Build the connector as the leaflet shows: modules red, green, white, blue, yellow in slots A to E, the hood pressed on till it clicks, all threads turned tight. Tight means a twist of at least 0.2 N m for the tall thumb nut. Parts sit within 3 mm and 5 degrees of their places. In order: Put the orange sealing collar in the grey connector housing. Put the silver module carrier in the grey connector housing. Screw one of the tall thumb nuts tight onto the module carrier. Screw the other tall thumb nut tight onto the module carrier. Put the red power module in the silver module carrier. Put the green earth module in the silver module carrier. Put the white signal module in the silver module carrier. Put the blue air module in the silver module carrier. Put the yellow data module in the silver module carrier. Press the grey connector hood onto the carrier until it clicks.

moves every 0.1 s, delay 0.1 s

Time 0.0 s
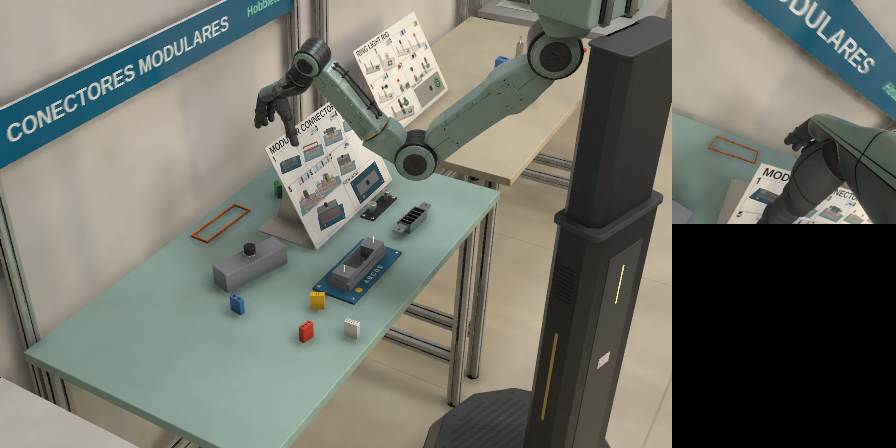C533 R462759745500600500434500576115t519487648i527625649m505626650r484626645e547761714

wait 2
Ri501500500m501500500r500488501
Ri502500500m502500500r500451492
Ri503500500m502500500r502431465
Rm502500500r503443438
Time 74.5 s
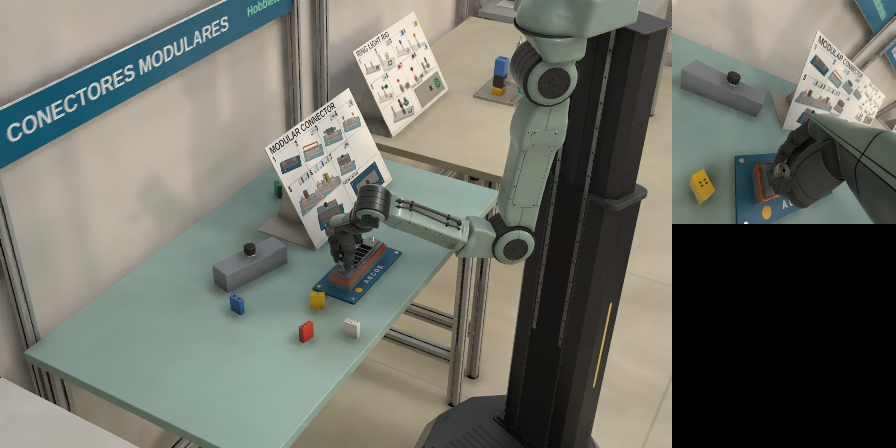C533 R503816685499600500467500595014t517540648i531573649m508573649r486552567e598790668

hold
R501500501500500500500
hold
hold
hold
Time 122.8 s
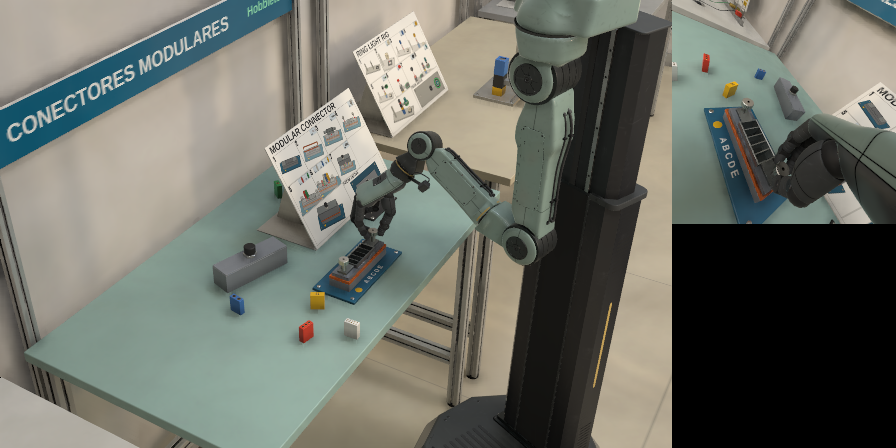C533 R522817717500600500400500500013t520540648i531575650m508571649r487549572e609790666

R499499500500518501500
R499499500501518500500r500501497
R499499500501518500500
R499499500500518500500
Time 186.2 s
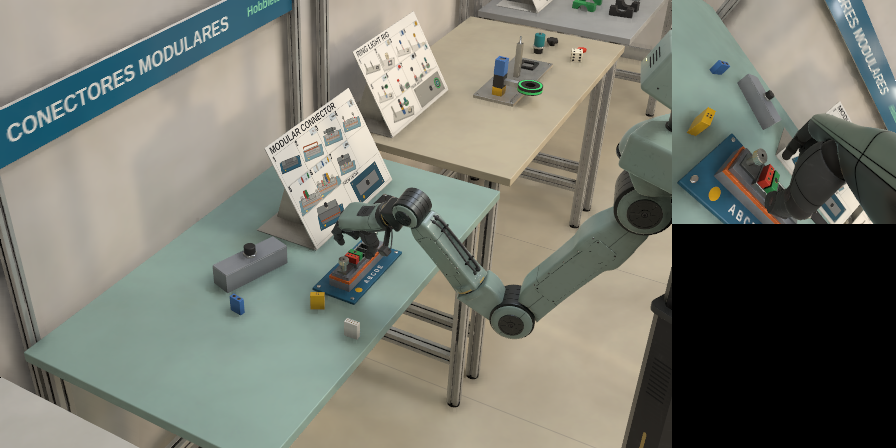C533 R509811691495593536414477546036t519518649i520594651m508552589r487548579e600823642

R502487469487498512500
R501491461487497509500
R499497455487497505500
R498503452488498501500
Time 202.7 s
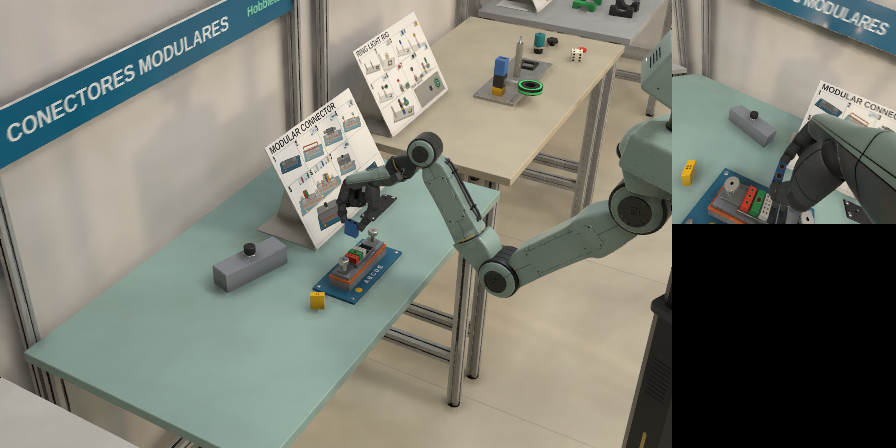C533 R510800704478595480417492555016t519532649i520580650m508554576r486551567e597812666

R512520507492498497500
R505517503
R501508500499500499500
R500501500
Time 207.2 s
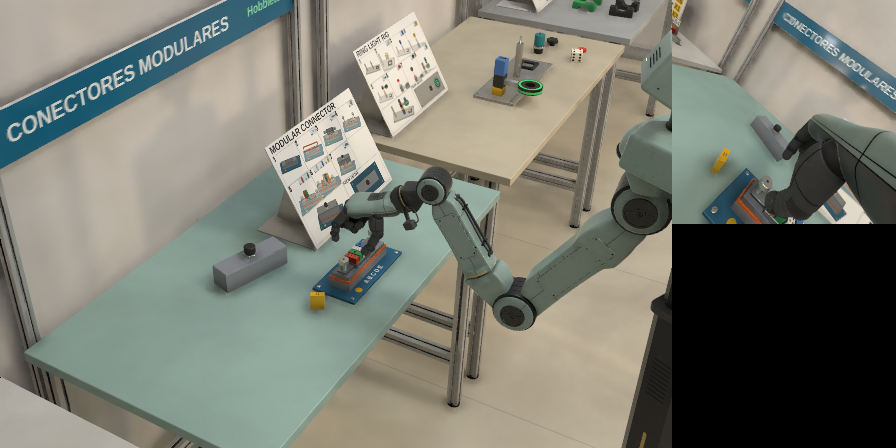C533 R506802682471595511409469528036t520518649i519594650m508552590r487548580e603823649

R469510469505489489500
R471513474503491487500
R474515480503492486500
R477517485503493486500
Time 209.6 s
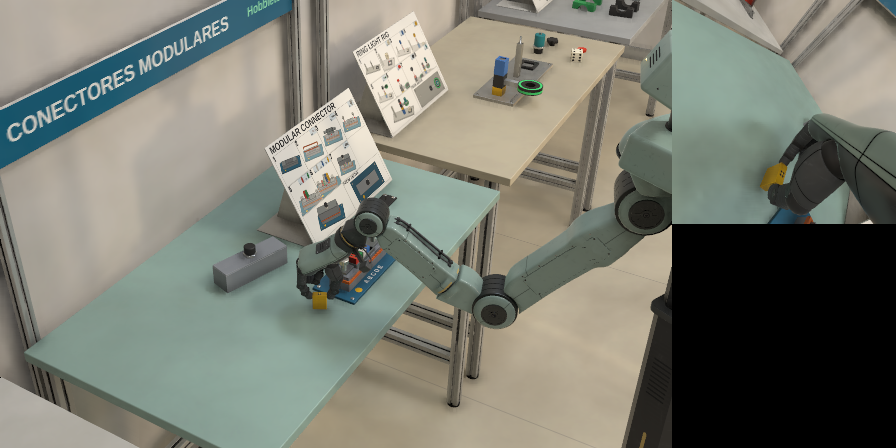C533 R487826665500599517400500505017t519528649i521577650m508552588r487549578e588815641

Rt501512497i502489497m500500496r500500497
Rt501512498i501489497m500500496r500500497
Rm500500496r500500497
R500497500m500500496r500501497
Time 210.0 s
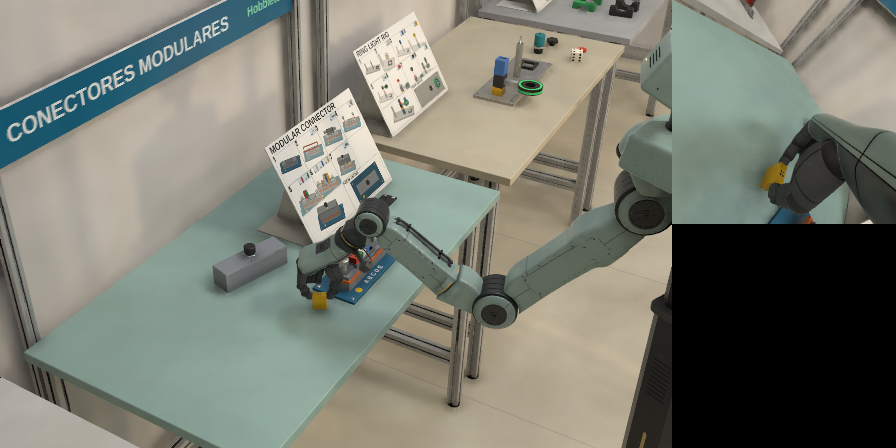C533 R487826665500599517400500505016t520529649i521577650m508552583r487548574e588815641

R501486500m500500496r500501497
R502473502500501502500
R506463506499503507500m500501497r500501497
R511460510498504512500
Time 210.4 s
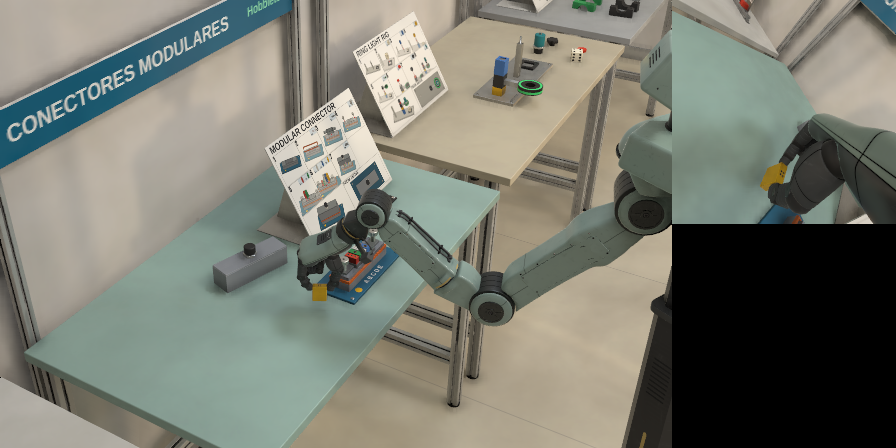C533 R488818666498599517400497506016t520529649i521577650m508552579r487549570e586813642

R515464514497505515500
R517470518496507516500m500501498r500502498
R520472524496508514500
R524473531496510511500
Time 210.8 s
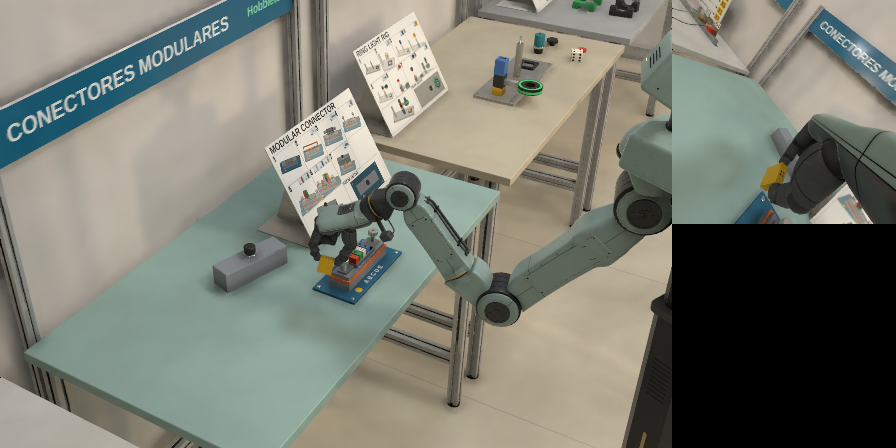C533 R494802672477596513405475516017t520529649i521577650m508554576r486551568e591817645

R526479537497511506500
R527488541497512500500
R525498543498512494500
R523506542499512490500
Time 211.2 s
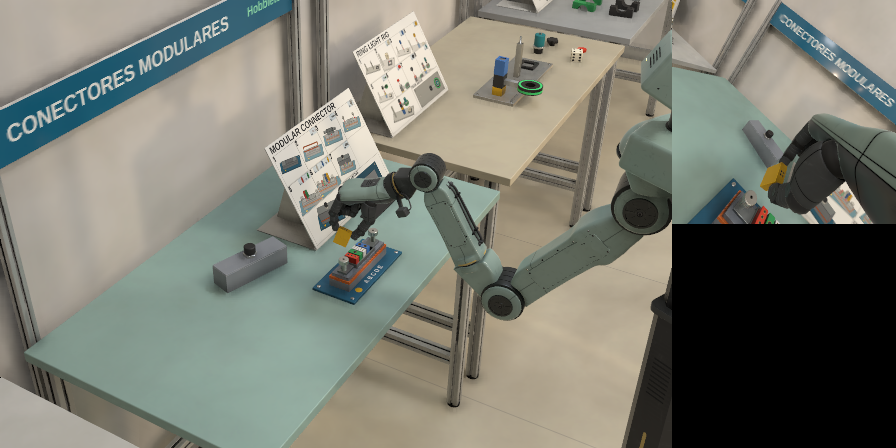C533 R505795689473595513411470533017t520529649i521577650m508554575r486552567e596818652

R519508536499511487500
R515508529499510484500
R510511524500509483500
R507517520501508485500
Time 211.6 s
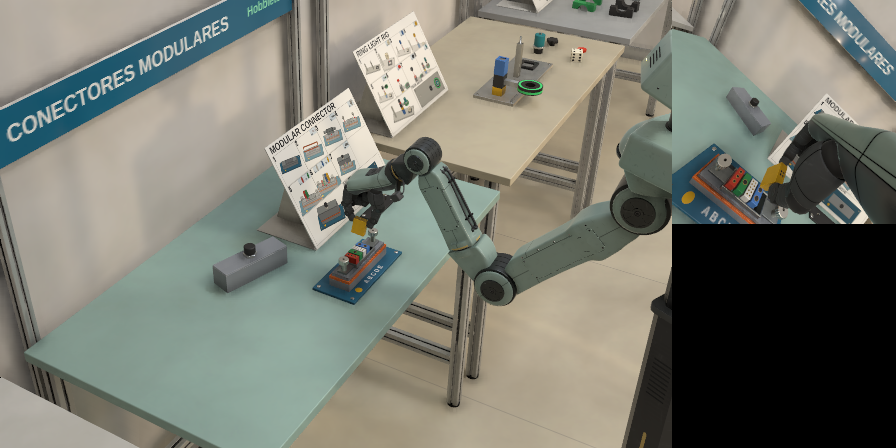C533 R514798704495599514413489547017t520529649i521577650m508554575r486552567e593813659

R505522512501505490500
R503522505500503495500
R501514501
hold
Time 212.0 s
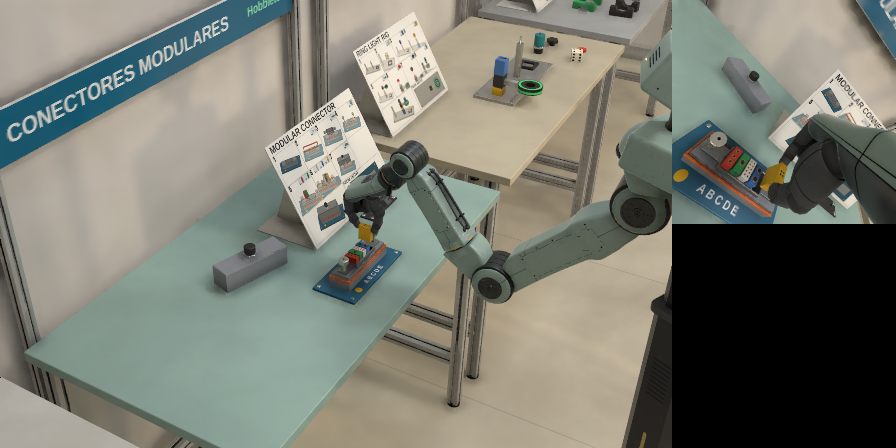C533 R516807709508599514416500554017t520529649i521577650m508554575r486552567e591811660

hold
hold
hold
R500502500501499499500
R499504500
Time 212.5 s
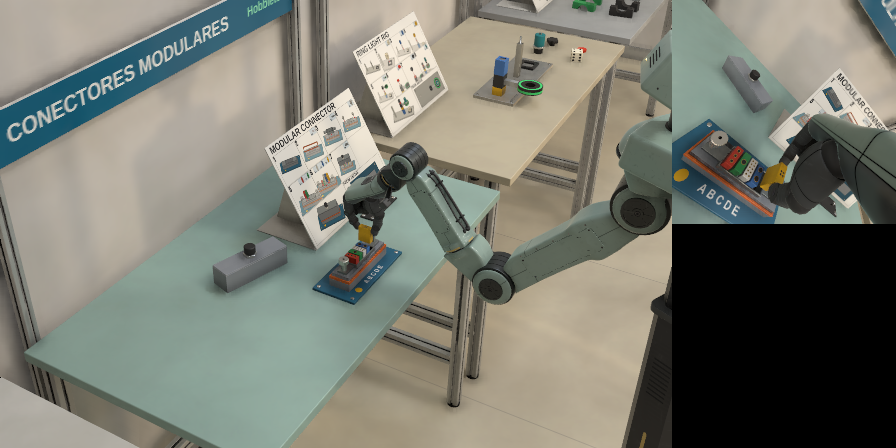C533 R516808709508599514416499553017t520529649i521577650m508554575r486552567e592812659

R499506500
R500506500
R500505500
R500505500
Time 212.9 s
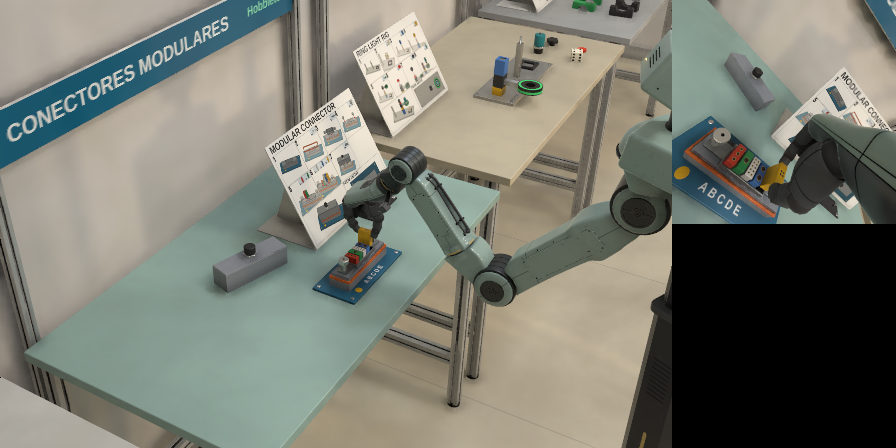C533 R516810709509598515415500553017t520529649i521577650m508554575r486552567e592813659

R500505499
R500505500
R500505500
R501506500
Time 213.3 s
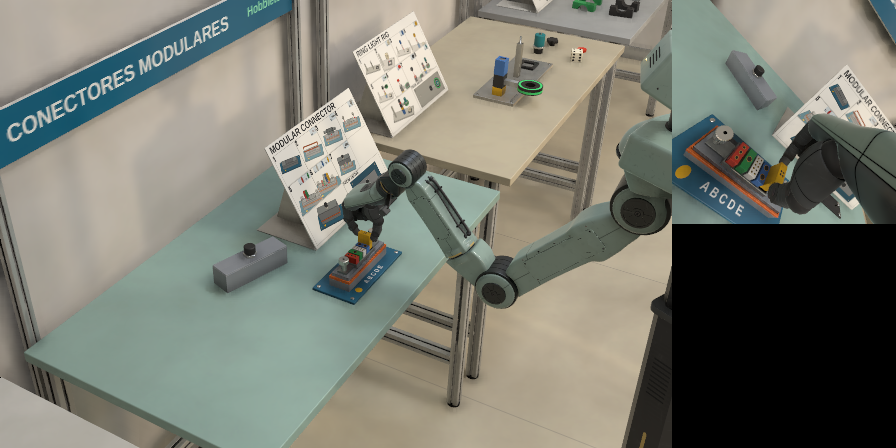C533 R516813709509598515415500553017t520529649i521577650m508554575r486552567e593814658

R500506500
R500508501
R500506500
R500505500
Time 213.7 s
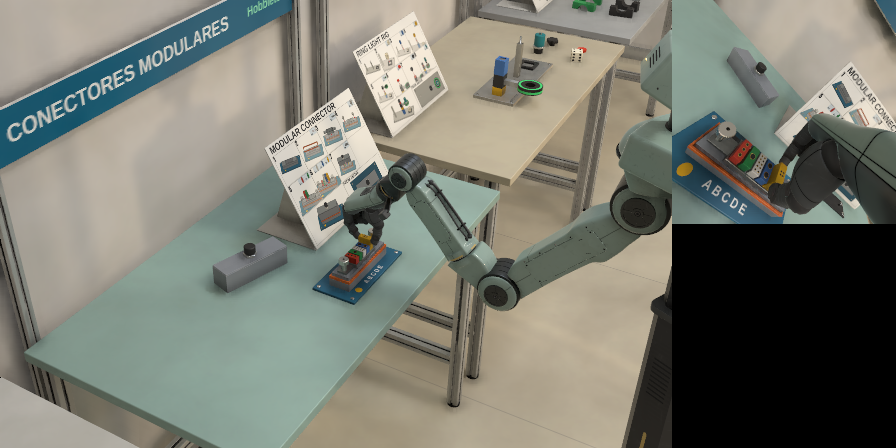C533 R516815709509598515415500553017t519529649i521577650m508554575r486552567e595815657

R500505500
R500506500
R500506500
R500504500
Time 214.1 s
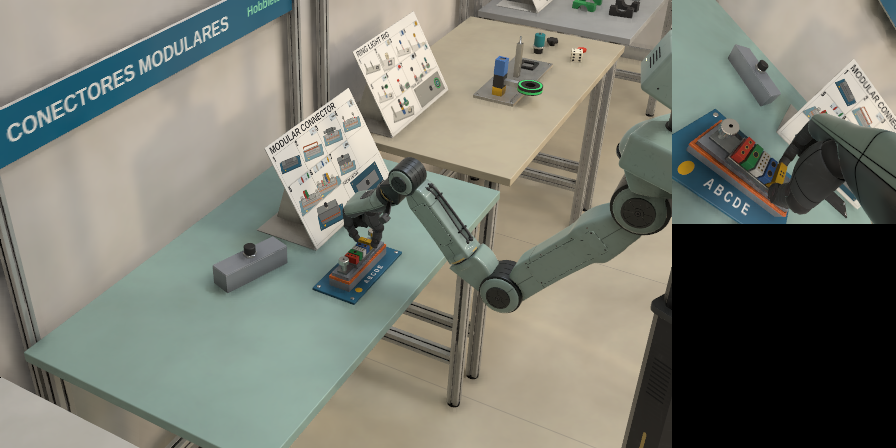C533 R516818709509598515415500553017t519529649i521577650m508554575r486552567e596816657

hold
hold
R500501500t500509498i501492498
Rt500504499i500497499
R500501500t500499500i500501500
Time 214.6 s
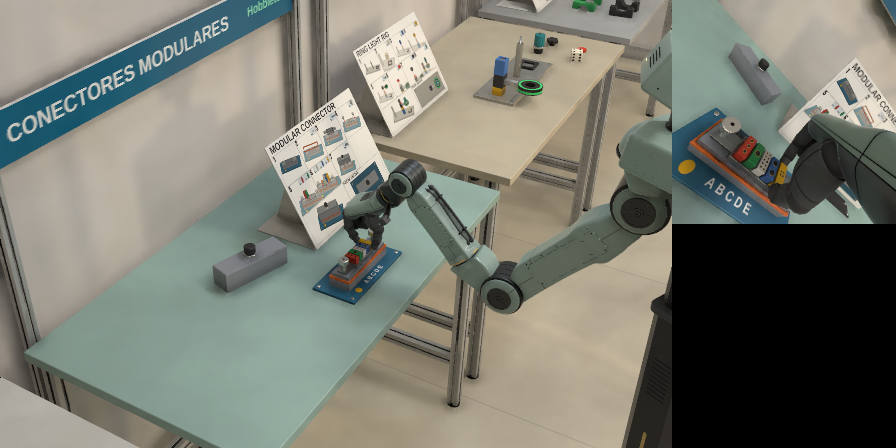C533 R516819709509598515415500553018t519528649i521577650m508554575r486552567e596817656

R500501500
Rt500499500
R500498500t500499500i500501500
R500491500t501497500i500502500
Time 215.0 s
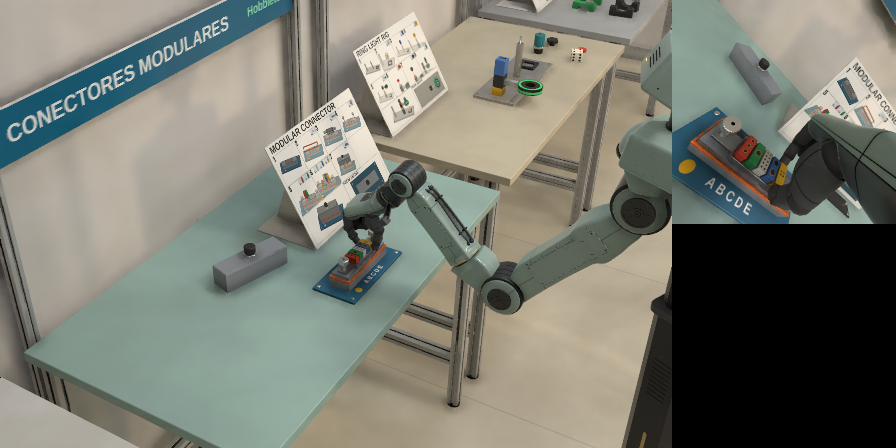C533 R516819709509598515415500553020t519527649i520578650m508554575r486552567e597817656

R500483500t501494500i499508500m500499503r500499503
R500477500500500499500t500493500i499511500m500498508r500498506
R500474500t499491500i499512500m500498509r500499506
R500478500t500495500m500499508r500499507
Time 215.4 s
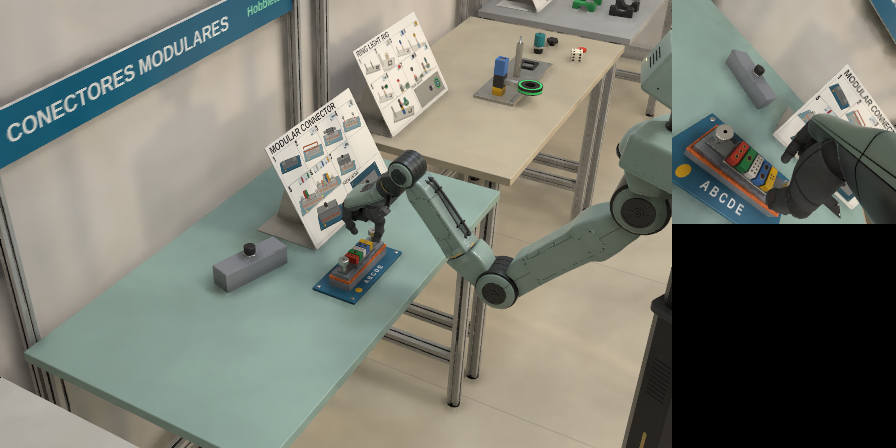C533 R516811709509598515415500553031t520520649i520588650m508552581r487550571e594814658

R500484500t500498500m500501506r500499506
R500492500t500501500r500498505
R500497500m499501502
hold
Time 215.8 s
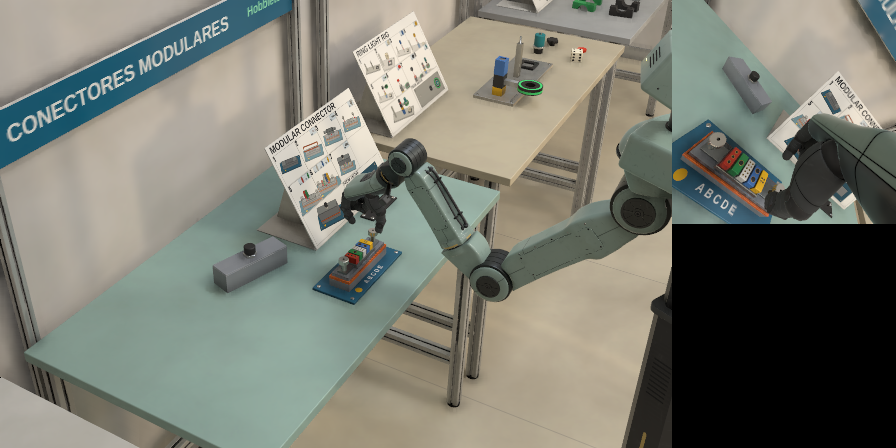C533 R516805709510598515415500553037t519517649i519593650m508552588r487549579e590810660

Rt500501500m500500501r500500501
Ri500501500
Rt500497501i501505501m500500506
Rt500488501i504515501m499506526
Rt500477500i508524500m498533551
Rt501476498i507523498m498563550
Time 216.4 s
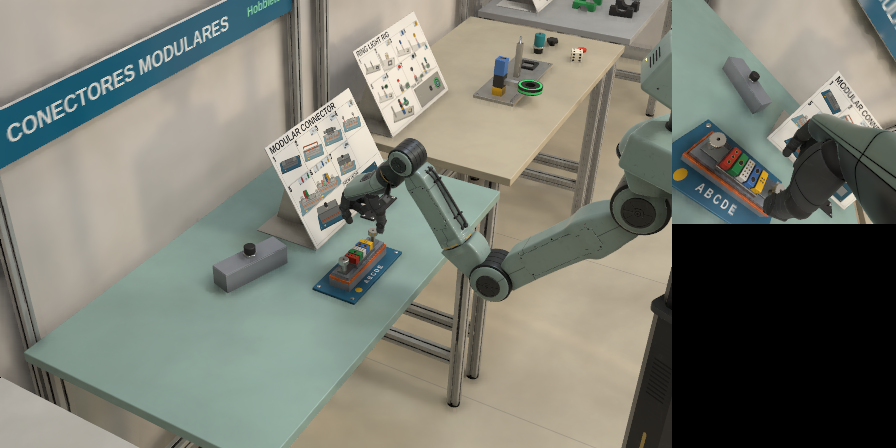C533 R516805709510598515415500553051t519510650i522605652m508555609r487548580e590810660

Rt500482497i507512498m500558530
Ri504507498m503536506
Rm502517500
hold
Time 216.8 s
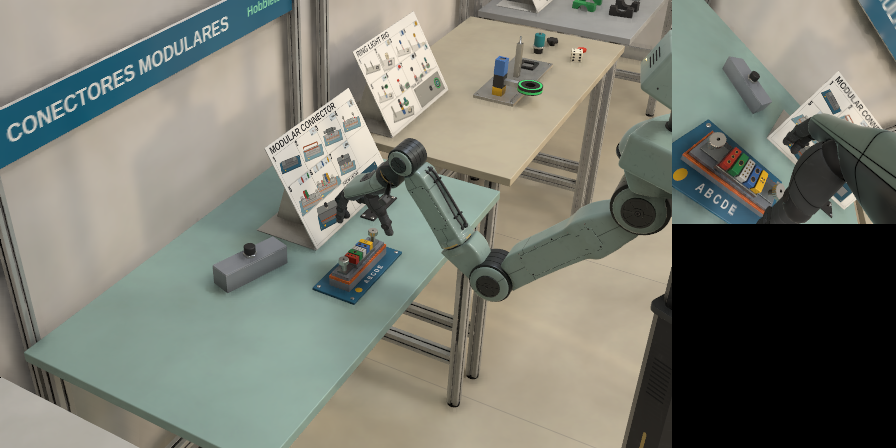C533 R516805709510598515415500553114t519488647i530624649m507619650r487548580e590810660

hold
R496491499500501503500t500508502i500494501m501495500
R492483499500501506500t500512502i500490501m501491500
R487487498501502511500t500514501i500488501m500489500
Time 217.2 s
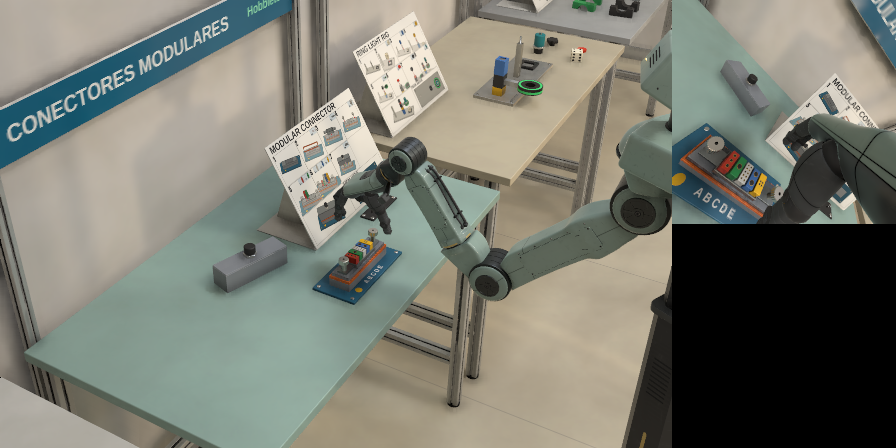C533 R515803709507599515416498554111t519492648i530621650m508622650r487548580e590810660

R481497498501503514500t500511500i500490500m500489500
R475504496501503516500t500504500i500495500m500489500
R469506496501503517500t500503500i500496500m500495500
R462506495500504516500t500501500i501500500m500501500
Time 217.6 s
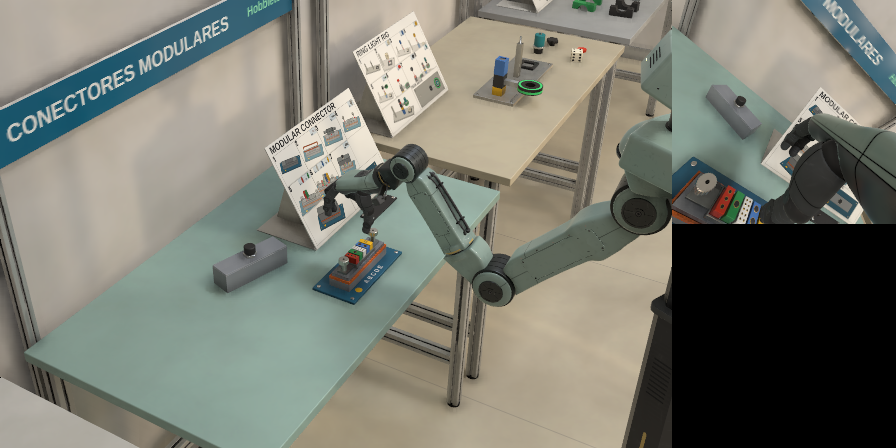C533 R504801707486598516420480557086t519504649i530610650m508608650r487548580e591812658

R457506494499504514500t500505500i500498500m500501500r500500499
R454506494499504512500t501500500i500499500m500498500r500500499
R453505494499504509500m500499500r500500501
R453504494498505506500t500504500i500497500m500497500r500500499
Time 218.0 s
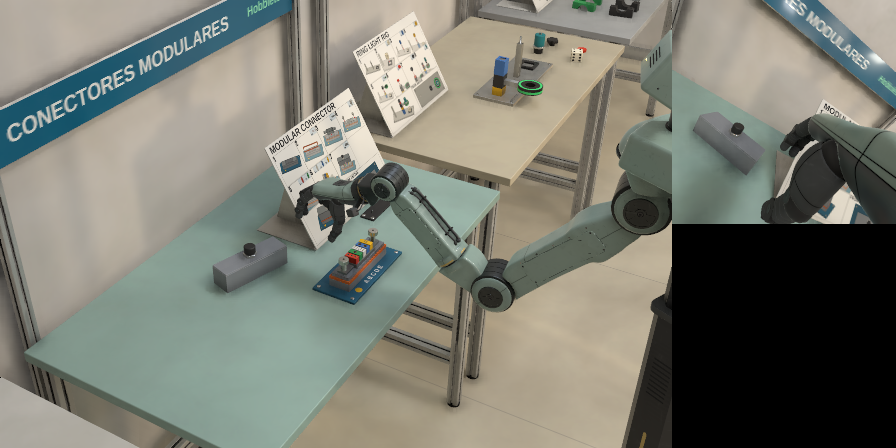C533 R484804705470594516429467562082t520506649i531608650m508607650r487548579e590813653

R453505494497505504500t500501500i500499500m500499500r500500501
R453505494497504503500t500501500i500499500m500498500r500500499
R454505495497504501500t500498500r500500501
R460504495497504500500
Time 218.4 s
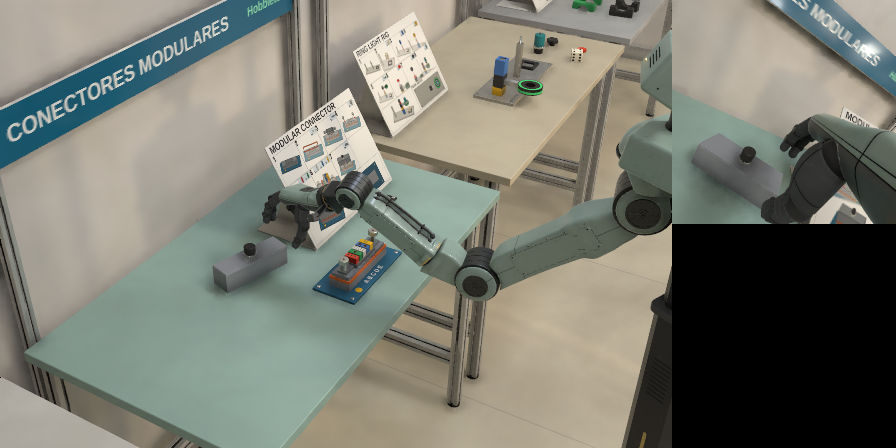C533 R463806702467593513435467568079t520508649i530606650m508606650r487548579e579803652

R466503496498503499500
R470504497498503499500
R476507497498502499500
R483511498
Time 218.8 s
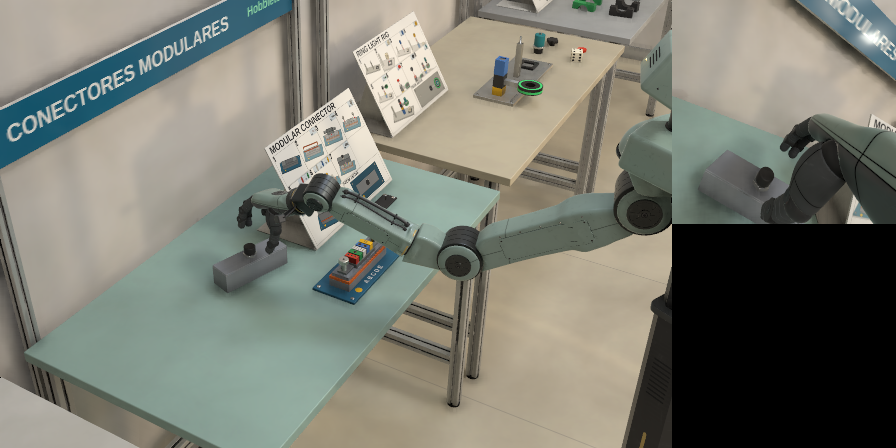C533 R449808700470595511437472573080t520507649i530606650m508605650r487548580e568788651

R492508499500501500500
R498502500
hold
hold
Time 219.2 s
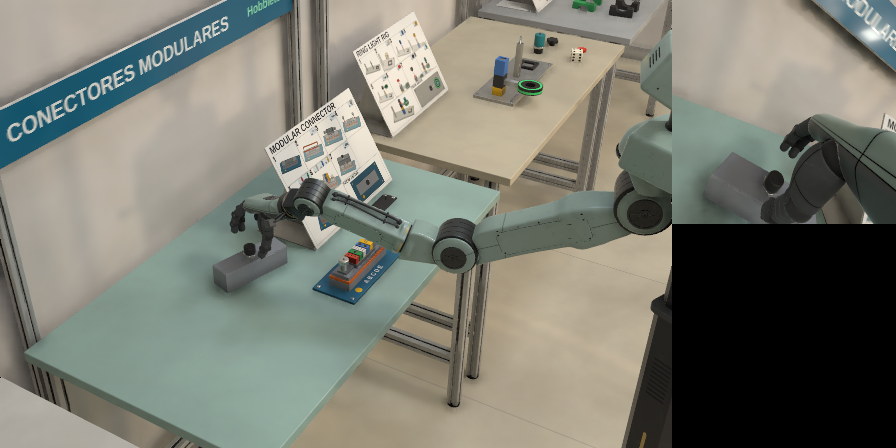C533 R445811700471595511438473574080t520507649i530606650m508605650r487548580e565783651

R500512500t500501500i500498500m500498500
R500524500t500504500i500495500m500495500
R500531501m500495500
R500530501t500504500i500495500m500495500
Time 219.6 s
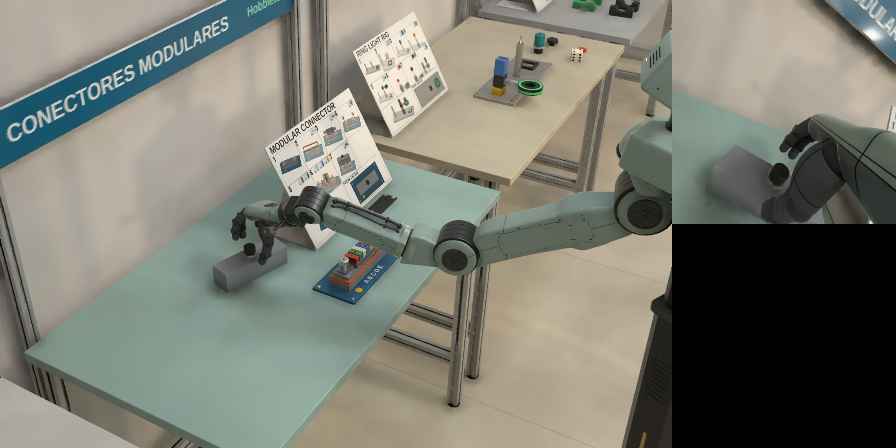C533 R445817700471595511438473573074t520509649i530603650m508602650r487548580e566784651

R501524500t500503500i500495500m500495500
R501516500t500504500i500495500m500495500
R500507500i500495500m500495500
Rt500504500i500495500m500495500
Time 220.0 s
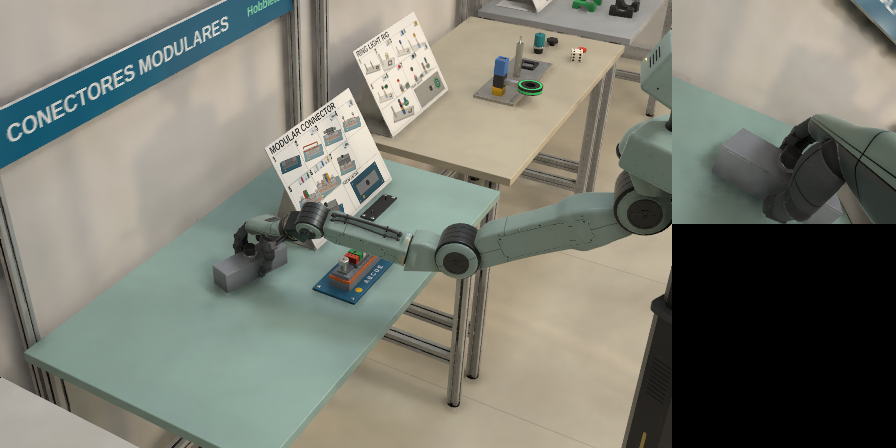C533 R445827700471595511438472573064t520513649i530597650m508596650r487548580e567786650

Rt500504500i500495500m500499500
Rt500504500i500501500
Rt500504500
Ri500497499m500497499r500500499
R500500500t501515498i500490499m500491498r500500497
Rt502526495i499485498m500486496r500500496
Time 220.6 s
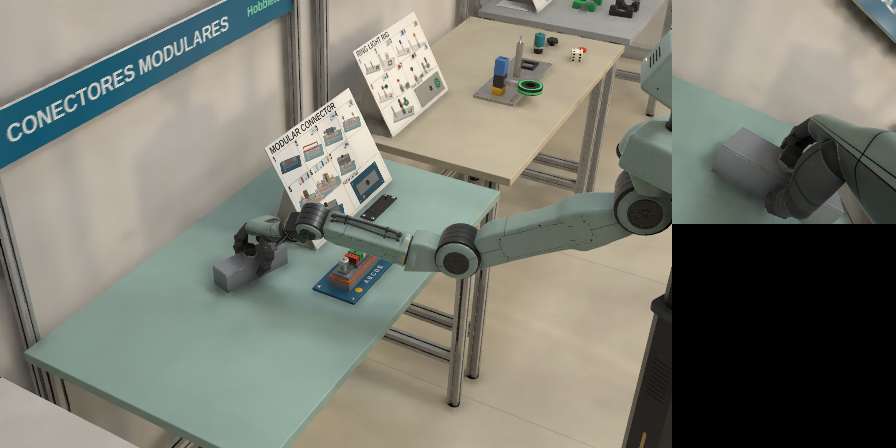C533 R445827700470595511438472573058t520518649i530595650m508594650r487548580e567786650

Rt502530493i499484498m499485496r500500496
Rt502531493i499483498m499484496r500500497
R500498500r500500497
R502488500r500500497
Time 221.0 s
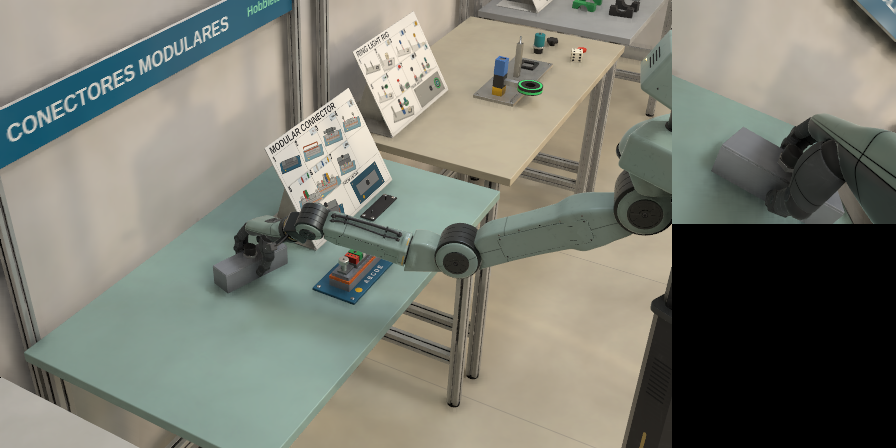C533 R445827700471595510438473574053t520520649i531593650m508592649r487549575e567786651

R504476500500500501500t502531493i498484497r500501497
R511469499501499502500r500501497
R519469499502498502500
R524472499503497502500r500501497
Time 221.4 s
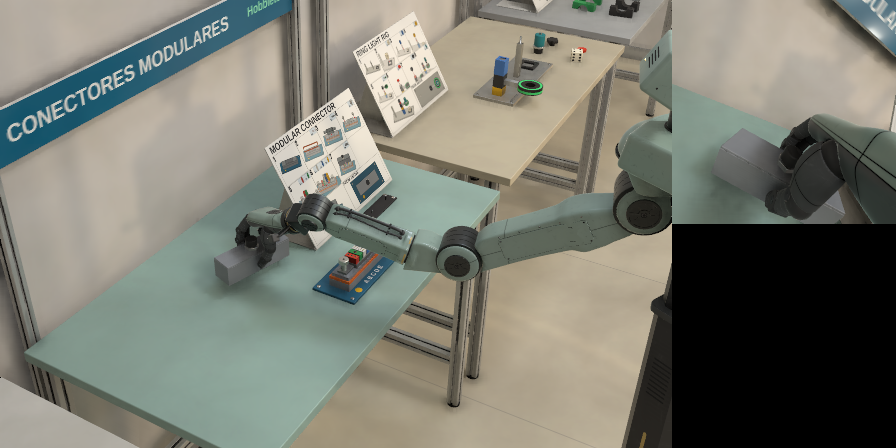C533 R448819700469595511438471573053t519519649i530591650m508591650r487549571e569789650

R528478500503497502500
R531484500503497502500
R535484500503496502500r500502499
R541483500503495501500
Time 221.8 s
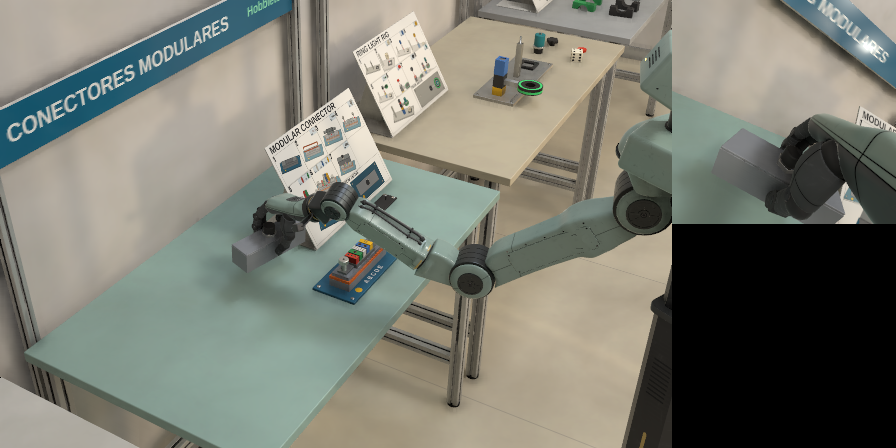C533 R459810700465593514436466569053t519519649i530591650m508591650r487550568e577801650

R545482500502495500500
R547482501501495499500
R547483502500494498500
R547485503499493497500
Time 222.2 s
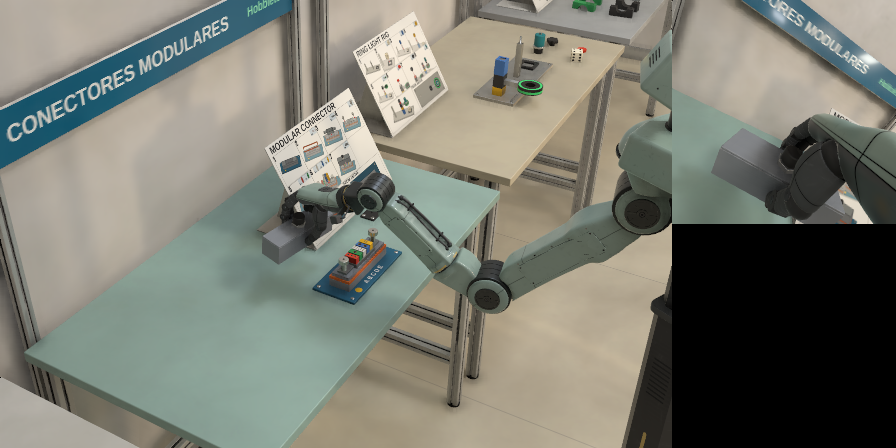C533 R478802700463592515432462562053t519519649i530591650m508591650r486552568e588812650

R547486503498493496500
R547489503496493496500
R546496504495493496500
R542506504494493497500
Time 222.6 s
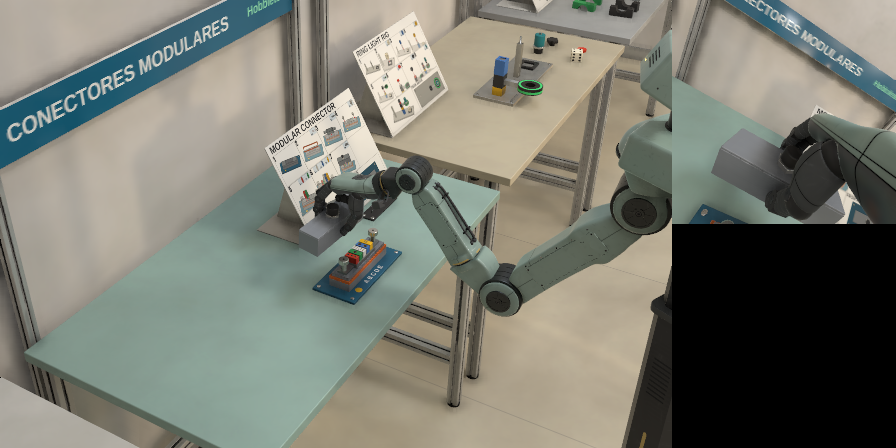C533 R499797701465593509424466556053t519519649i530591650m508591650r486552568e596817655

R531514503495494498500
R516519502497497498500
R506516500498499498500
R501507499
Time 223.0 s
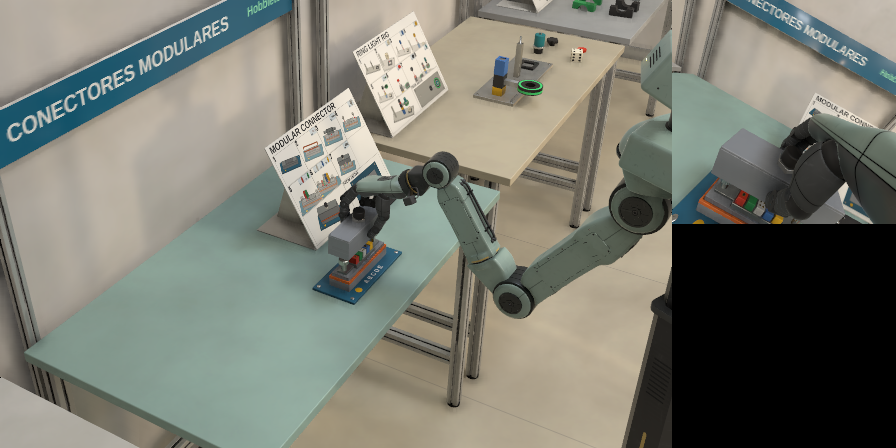C533 R513803702467595501419472551053t519519649i530591650m508591650r486552568e605822657

hold
hold
Rt503533492
R500503501
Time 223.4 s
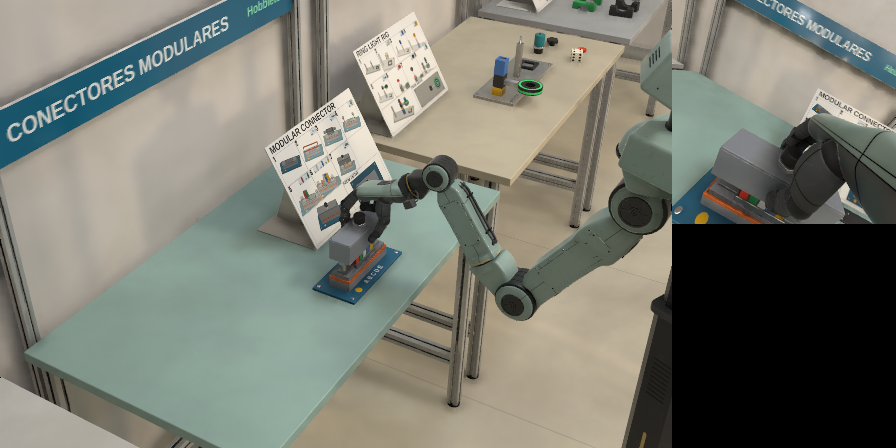C533 R513805701468595499418473551053t519519649i530591650m508591650r486552568e606822657

R500512501498500499500
R500518501
R500518501
R501515500
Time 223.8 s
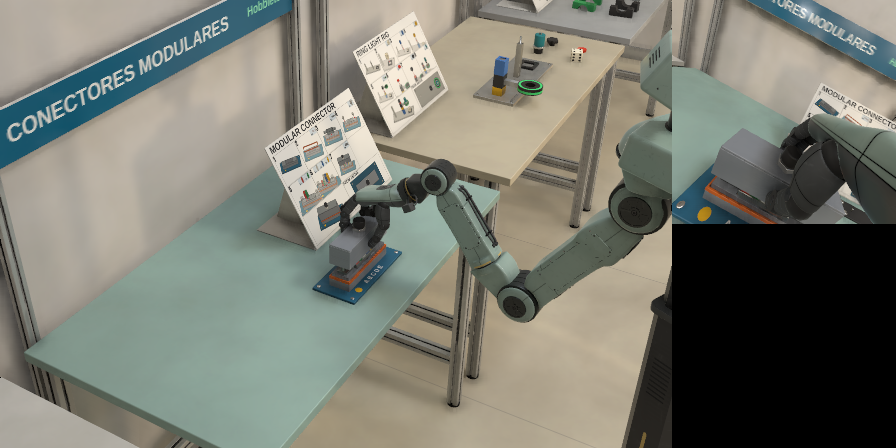C533 R513810702469595498418475552053t519519649i530591650m508591650r486552568e608824656

R501510499
R501507500
R500506500
R500504500
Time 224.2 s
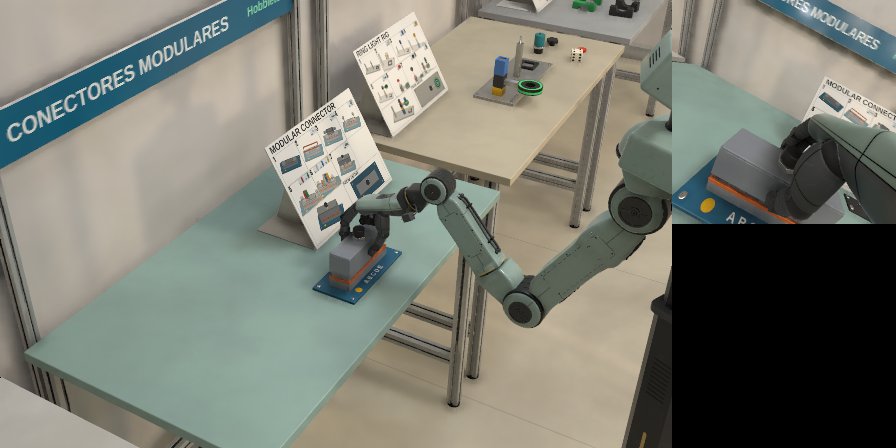C533 R513815702469595498418475552053t519519649i530591650m508591650r486552568e611826654

hold
hold
R501498500
hold
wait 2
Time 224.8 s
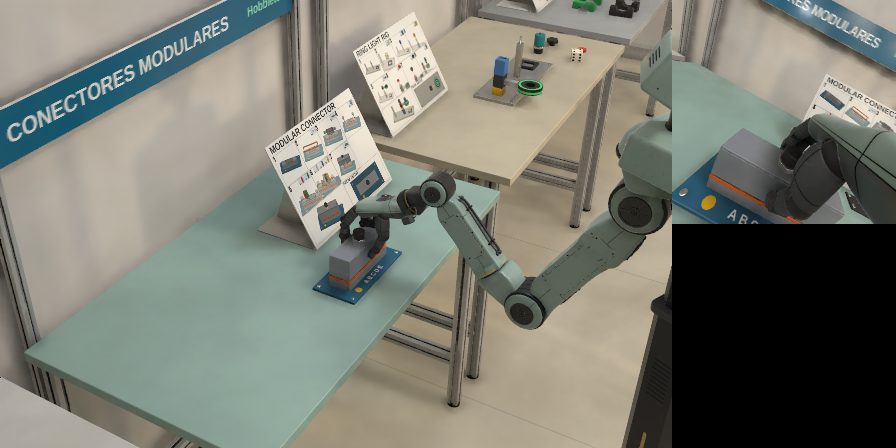C533 R513817702469595498418475552053t519519649i530591650m508591650r486552568e611826654

R500501500
R500504500
R501506500
R501508500
R500510500t503531493m500486497
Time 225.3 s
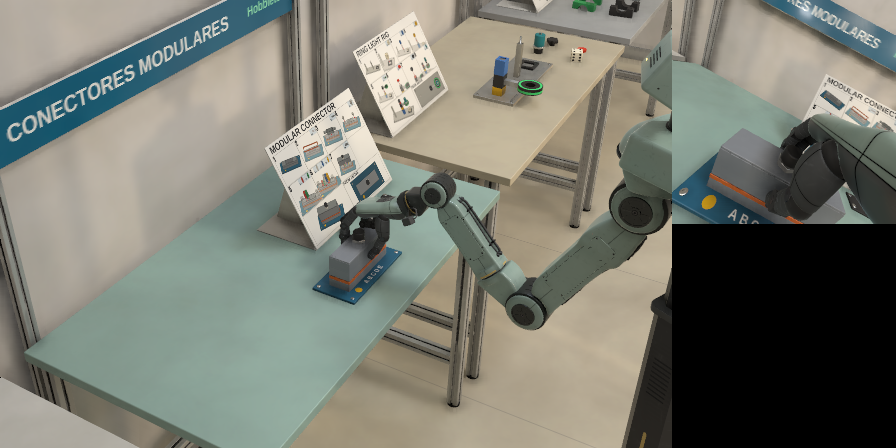C533 R513817702469595498418474552053t519519649i530592650m508591649r486552568e612827653

R500511500
hold
hold
hold
Rt503534492i499482497m499484496
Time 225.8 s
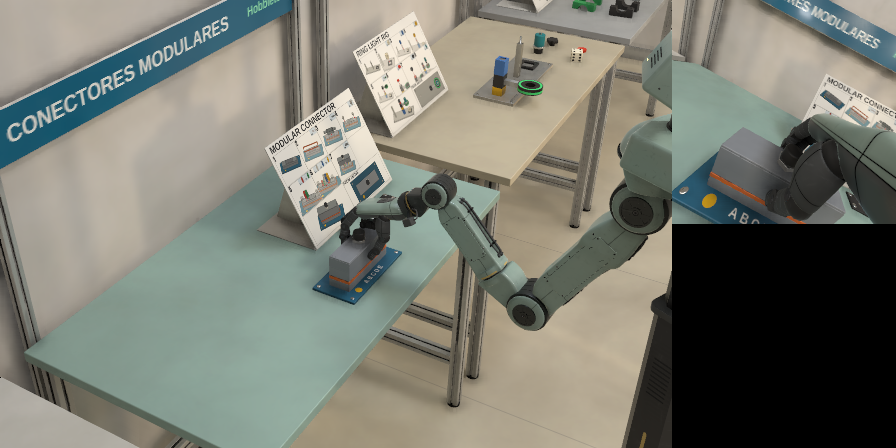C533 R513818702468595498418474552053t520520649i530592650m508592650r486552568e612827653

R499513500t503536490i498481496m499483495
R499515500t503537490m499482495
R499516501
R499517501
R499518501
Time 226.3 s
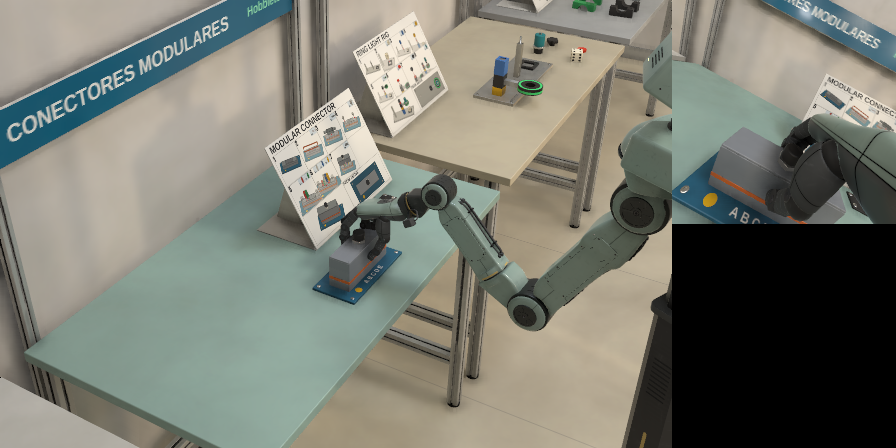C533 R513818701468595498418474551053t520520648i530592650m508592650r486552568e612827653

R499518501
R499519501
hold
R499520501
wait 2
R498518501t501526495i499484498m499485497
R498516501t500509499i500494500m500495499
R498513501t500499500i500501500m500500501
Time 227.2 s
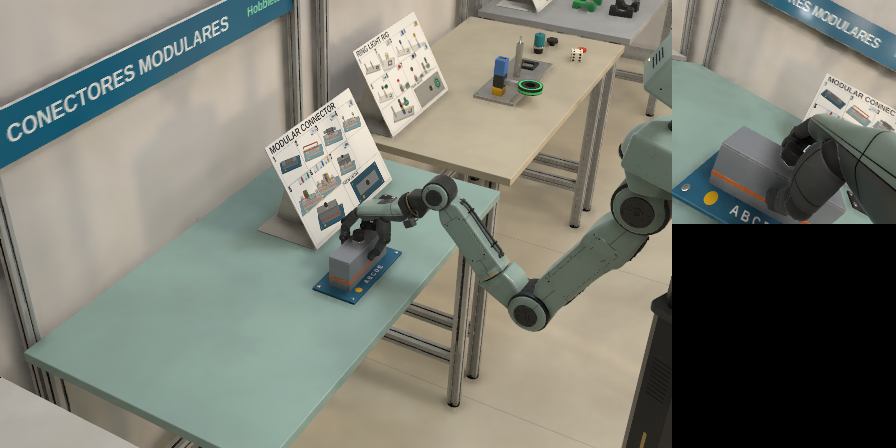C533 R513818701468595498418474551052t521521648i530593650m508593650r486552568e612827653

R498510501m500501500
R499501500i500501500
R499497500t500501500i500502500m500501500
R499485500t500499500i500503500m500503500
